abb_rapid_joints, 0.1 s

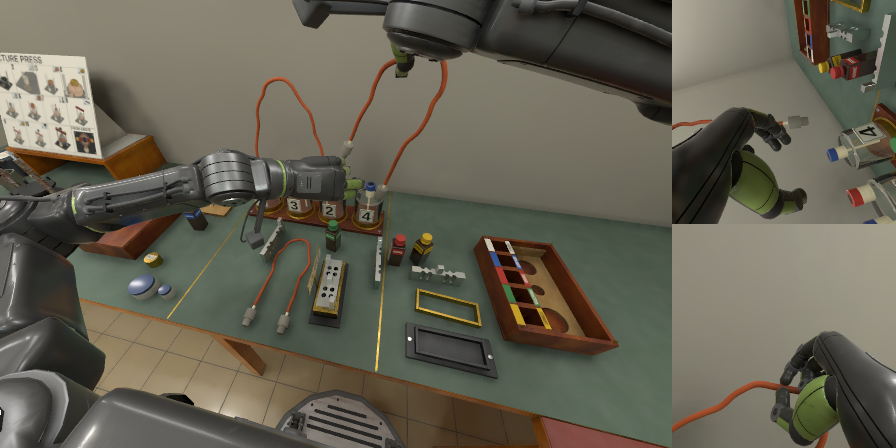R joints 119 17 -80 102 40 -93 79, 536 10 445, 69 -1 -72, 72 0 69, 0, tips 18 36 107, 19 54 108, 7 44 65, -10 43 58, -21 41 52. L joints 82 61 -74 130 54 -35 -30, 491 102 235, 89 -12 -43, 10 99 -7, 54, tips 15 -12 124, 24 -81 125, 7 -81 125, -10 -40 66, -21 -39 60. Torso joints 318. Base. Head 13 45. Camera 101 19 509, 69 15 -71, 22 -98 0
T_ROB_R: MoveAbsJ [118.6,16.5,-79.7,101.5,40.0,-92.7,78.8], vmax, fine, tool0;
T_ROB_R: g_MoveTo 0.0;
T_ROB_R: Set_thumb [17.6,36.4,107.1];
T_ROB_R: Set_index [19.0,54.4,108.1];
T_ROB_R: Set_middle [6.6,44.3,64.5];
T_ROB_R: Set_ring [-10.0,42.6,57.5];
T_ROB_R: Set_little [-21.5,41.0,52.5];
T_ROB_L: MoveAbsJ [82.1,61.3,-74.1,130.1,54.2,-34.9,-30.3], vmax, fine, tool0;
T_ROB_L: g_MoveTo 54.4;
T_ROB_L: Set_thumb [15.2,-11.9,124.2];
T_ROB_L: Set_index [23.9,-81.3,125.3];
T_ROB_L: Set_middle [6.6,-81.2,125.2];
T_ROB_L: Set_ring [-9.9,-40.3,66.2];
T_ROB_L: Set_little [-21.4,-38.6,59.8];
Set_torso [318.3];
Set_base [0.0,0.0,0.0];
Set_head [12.5,45.0];

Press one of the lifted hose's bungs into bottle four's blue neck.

T_ROB_R: MoveAbsJ [117.9,13.4,-80.4,96.7,37.8,-91.1,78.9], vmax, fine, tool0;
T_ROB_R: Set_thumb [18.6,43.4,103.1];
T_ROB_R: Set_index [19.7,49.4,105.2];
T_ROB_R: Set_middle [6.6,44.3,63.5];
T_ROB_R: Set_ring [-10.0,42.7,57.4];
T_ROB_R: Set_little [-21.5,42.1,51.9];
T_ROB_L: MoveAbsJ [76.9,52.2,-71.4,131.0,38.4,-43.7,-16.6], vmax, fine, tool0;
T_ROB_L: Set_thumb [15.3,-12.0,124.2];
T_ROB_L: Set_index [24.0,-82.0,125.4];
T_ROB_L: Set_middle [6.6,-82.0,125.4];
T_ROB_L: Set_little [-21.0,-39.1,59.5];
Set_base [0.0,0.1,0.0];
Set_head [12.4,45.0];
